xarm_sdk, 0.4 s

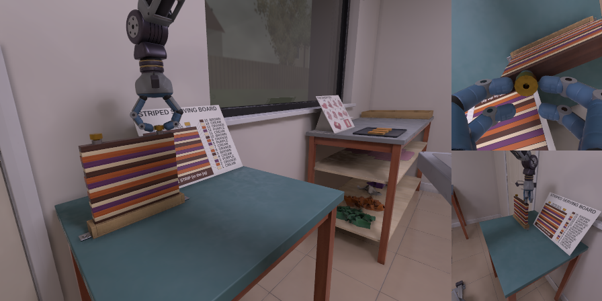R 840 -103 1055, -1 0 -100, 64 77 0, 28, tips 18 -22 130, 18 22 130, -18 22 130, -18 -22 131. Base. Camera 385 331 1132, 48 -85 -23, -87 -49 -4
arm.set_servo_cartesian([840.1, -103.2, 1054.9, -179.7, -0.3, 140.4])
arm.set_gripper_position(188)
arm.move_thumb(18.0, -22.2, 130.3)
arm.move_index(18.4, 21.7, 130.5)
arm.move_middle(-18.4, 21.7, 130.4)
arm.move_ring(-18.4, -21.7, 130.5)
base.move(0.0, 0.0, 0.0)

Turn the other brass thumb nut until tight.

arm.set_servo_cartesian([843.6, -86.6, 1055.0, -180.2, -0.1, 193.9])
arm.set_gripper_position(191)
arm.move_thumb(18.0, -22.1, 130.3)
arm.move_index(18.4, 21.9, 130.5)
arm.move_middle(-18.4, 21.8, 130.2)
arm.move_ring(-18.4, -21.7, 130.4)
base.move(-0.1, -0.1, 0.0)
